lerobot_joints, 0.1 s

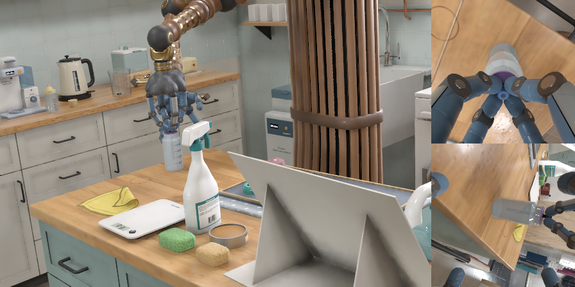R joints 81 74 -143 119 29 7 58, 478 -149 108, 41 81 -42, 77 -5 64, 169, tips 0 -95 179, 95 0 179, 0 94 179, -95 0 179. L joints -75 78 105 103 -75 -79 52, 599 -5 151, 0 0 -100, -13 -99 0, 11, tips 0 16 179, 16 0 179, 0 -15 178, -15 0 179. Torso joints 513. Camera 1559 1820 632, -51 -82 -26, -83 54 -9
{"right_j1.pos": 80.7, "right_j2.pos": 73.9, "right_j3.pos": -142.9, "right_j4.pos": 119.4, "right_j5.pos": 28.8, "right_j6.pos": 7.2, "right_j7.pos": 58.3, "right_grip.pos": 87, "right_thumb_x.pos": 0.0, "right_thumb_y.pos": -94.6, "right_thumb_z.pos": 178.8, "right_index_x.pos": 94.6, "right_index_y.pos": 0.0, "right_index_z.pos": 179.1, "right_middle_x.pos": 0.0, "right_middle_y.pos": 94.5, "right_middle_z.pos": 179.1, "right_ring_x.pos": -94.5, "right_ring_y.pos": 0.0, "right_ring_z.pos": 179.1, "left_j1.pos": -75.3, "left_j2.pos": 78.1, "left_j3.pos": 104.8, "left_j4.pos": 102.7, "left_j5.pos": -74.5, "left_j6.pos": -78.7, "left_j7.pos": 52.1, "left_grip.pos": 6, "left_thumb_x.pos": 0.0, "left_thumb_y.pos": 16.1, "left_thumb_z.pos": 178.5, "left_index_x.pos": 15.8, "left_index_y.pos": 0.2, "left_index_z.pos": 179.0, "left_middle_x.pos": -0.2, "left_middle_y.pos": -15.0, "left_middle_z.pos": 178.5, "left_ring_x.pos": -15.0, "left_ring_y.pos": 0.2, "left_ring_z.pos": 179.0, "t1.pos": 513.1}

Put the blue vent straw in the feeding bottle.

{"right_j1.pos": 80.6, "right_j2.pos": 73.9, "right_j3.pos": -143.0, "right_j4.pos": 119.4, "right_j5.pos": 28.7, "right_j6.pos": 7.3, "right_j7.pos": 58.3, "right_grip.pos": 87, "right_thumb_x.pos": 0.0, "right_thumb_y.pos": -94.4, "right_thumb_z.pos": 179.3, "right_index_x.pos": 94.3, "right_index_y.pos": 0.0, "right_index_z.pos": 178.5, "right_middle_x.pos": 0.0, "right_middle_y.pos": 95.2, "right_middle_z.pos": 178.5, "right_ring_x.pos": -95.2, "right_ring_y.pos": 0.0, "right_ring_z.pos": 178.5, "left_j1.pos": -75.4, "left_j2.pos": 77.8, "left_j3.pos": 105.1, "left_j4.pos": 102.6, "left_j5.pos": -74.0, "left_j6.pos": -78.4, "left_j7.pos": 52.1, "left_grip.pos": 0, "left_thumb_x.pos": 0.0, "left_thumb_y.pos": 15.6, "left_thumb_z.pos": 178.0, "left_index_x.pos": 14.8, "left_index_y.pos": 0.1, "left_index_z.pos": 178.5, "left_middle_x.pos": -0.3, "left_middle_y.pos": -14.5, "left_middle_z.pos": 178.0, "left_ring_x.pos": -14.5, "left_ring_y.pos": 0.2, "left_ring_z.pos": 178.5, "t1.pos": 513.2}
